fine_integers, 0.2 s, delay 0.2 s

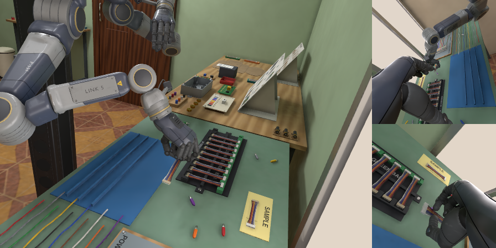R 444 -306 92, 2 0 -100, 97 -23 2, 2, tips 17 35 106, 18 60 108, 6 45 63, -10 43 56, -22 42 51. L 289 22 317, 4 -25 -97, -17 95 -26, 96, tips 15 12 123, 21 -106 124, 4 -106 125, -13 -107 122, -28 -104 102. Base. Camera 487 -895 490, -6 90 -44, 98 12 12
44368,-30642,9184,24519,19421,187,225,1679,3502,10585,1829,5978,10800,620,4474,6305,-1000,4264,5619,-2200,4153,5131,28916,2225,31731,-2664,30851,-4048,9600,1510,1201,12308,2107,-10567,12423,401,-10620,12530,-1250,-10689,12155,-2810,-10438,10221,0,0,0

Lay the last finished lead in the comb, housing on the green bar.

44388,-30613,9319,24526,19429,170,0,1878,4602,9984,2028,4913,10194,620,4452,6311,-1010,4284,5600,-2164,4154,5124,28920,2241,31734,-2663,30849,-4055,9600,1510,1201,12308,2107,-10567,12423,401,-10620,12530,-1250,-10689,12155,-2810,-10438,10221,4,14,1
